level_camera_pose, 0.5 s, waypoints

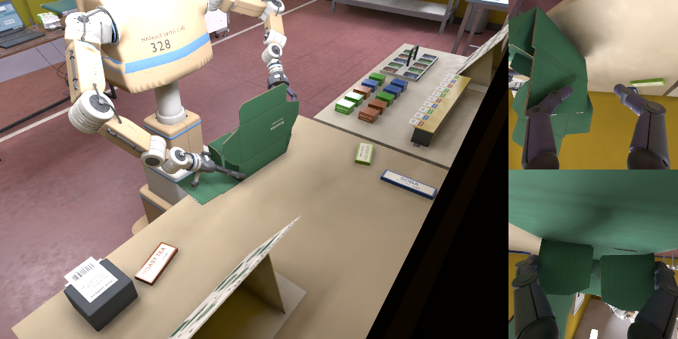R -101 802 989, 65 53 55, -68 7 73, 126, tips 0 -86 138, 0 95 133. L 116 703 1226, 20 63 -75, 90 19 40, 64, tips 0 41 146, 0 -40 147. Base. Camera 831, 0 64 77, 100 1 0
R475701497565553555432507573126t500500500i500500500 L529676557520563425590519540064t500500500i500500500 B500500500

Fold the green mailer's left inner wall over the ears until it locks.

Rt500503502i500494504 L529676556520563425590519540066t500499500i500498501
